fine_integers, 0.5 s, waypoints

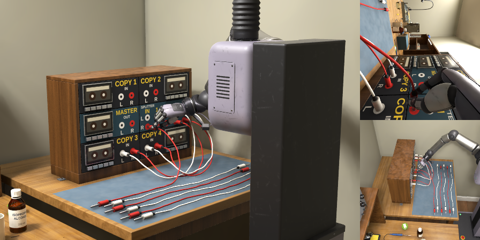R 596 -190 951, 66 29 -69, 0 92 40, 2, tips 12 30 106, 13 50 107, 5 38 53, -8 37 47. Base. Camera -802 1023 1334, 71 -68 -19, -69 -72 0
59563,-19017,95100,1914,23730,4905,205,1249,2965,10550,1275,5032,10707,547,3828,5250,-848,3653,4662,0,0,0

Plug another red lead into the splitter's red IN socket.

60494,-18944,95236,1976,23689,4899,0,1291,5724,9264,1791,2151,9392,545,3747,5316,-845,3634,4672,17,3,1
